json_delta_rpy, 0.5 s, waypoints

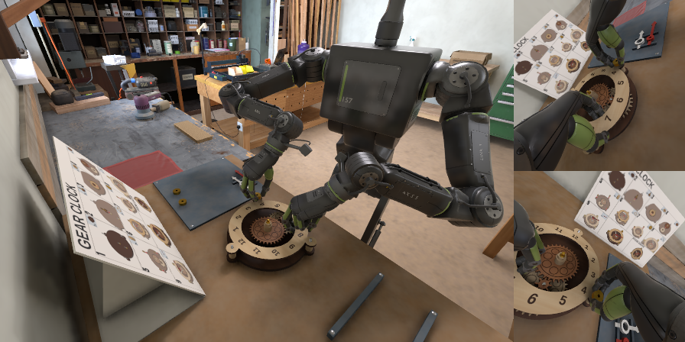R 456 -116 910, 0 1 -100, 95 -30 0, 15, tips 16 32 124, 24 60 125, 6 65 124, -10 43 56, -22 42 51. L 466 46 895, 2 -2 -100, -63 78 -2, 26, tips 15 -27 124, 23 -68 125, 6 -68 125, -10 -43 56, -22 -42 51. Base. Camera 886 252 1362, -63 -55 -54, -67 74 2

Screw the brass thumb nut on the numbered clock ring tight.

{"right": {"position": {"x": -0.2, "y": -0.9, "z": -0.1}, "rotation": {"roll": -0.2, "pitch": 0.3, "yaw": -26.7}, "thumb": {"thumb_x": -0.5, "thumb_y": -1.0, "thumb_z": 0.1}, "index": {"index_x": 0.0, "index_y": 0.8, "index_z": 0.1}, "middle": {"middle_x": 0.2, "middle_y": 0.8, "middle_z": 0.3}, "ring": {"ring_x": 0.1, "ring_y": -0.4, "ring_z": 0.2}, "little": {"little_x": 0.6, "little_y": -0.9, "little_z": 0.5}}, "left": {"position": {"x": 0.6, "y": 1.6, "z": -0.3}, "rotation": {"roll": 0.1, "pitch": -0.1, "yaw": 0.1}, "grip": 0.11, "thumb": {"thumb_x": 0.6, "thumb_y": -15.5, "thumb_z": -4.0}, "index": {"index_x": -0.9, "index_y": 8.9, "index_z": -1.9}, "middle": {"middle_x": 0.3, "middle_y": 8.3, "middle_z": -2.5}, "ring": {"ring_x": -0.1, "ring_y": -0.2, "ring_z": -0.1}, "little": {"little_x": 0.4, "little_y": 0.0, "little_z": -0.1}}, "base": {"forward": -0.1, "left": 0.0, "turn_left": 0.0}}
